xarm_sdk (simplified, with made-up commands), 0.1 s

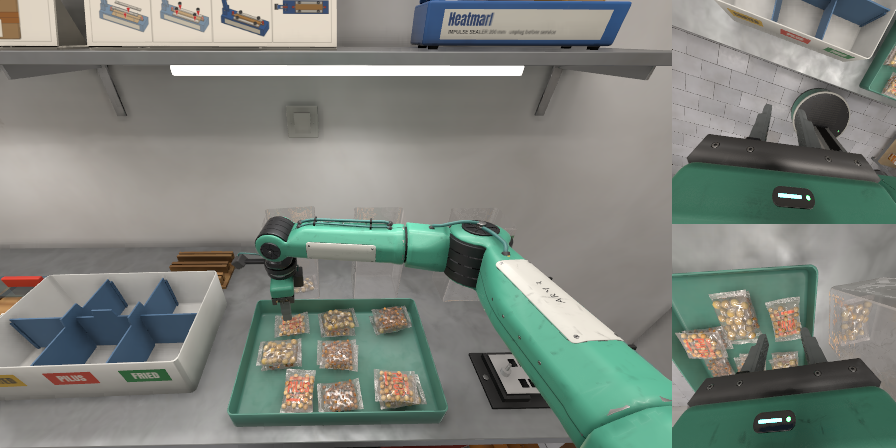R 589 42 895, 0 0 -100, 100 -1 0, 48. L 328 472 1125, 15 0 -99, 2 -100 0, 36. Base. Head -9 34. Camera 141 -10 1439, 81 -12 -57, -15 -99 0
right.set_servo_cartesian([589.3, 41.6, 894.8, -179.9, 0.0, 89.3])
right.set_gripper_position(372)
left.set_servo_cartesian([328.4, 471.7, 1125.1, 179.8, -8.4, 1.0])
left.set_gripper_position(275)
base.move(0.0, 0.0, 0.0)
head.move(-8.6, 34.4)

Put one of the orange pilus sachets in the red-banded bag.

right.set_servo_cartesian([592.9, 37.2, 857.1, -180.0, -0.1, 89.3])
left.set_servo_cartesian([328.8, 471.2, 1125.2, 179.9, -8.4, 1.0])
base.move(0.1, 0.0, 0.0)
